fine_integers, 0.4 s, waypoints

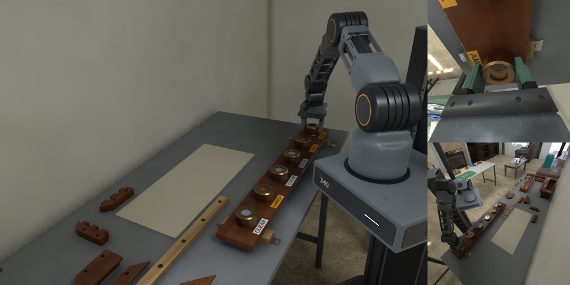R -103 -497 869, 0 0 -100, 63 -77 0, 57. Base. Camera 705 583 1474, -29 -85 -45, -93 36 -6
-10291,-49692,86926,-29579,-10548,-20,5677,0,0,0

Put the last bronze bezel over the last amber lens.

-10278,-49786,86744,-31115,4295,-24,5123,-108,-1,-4
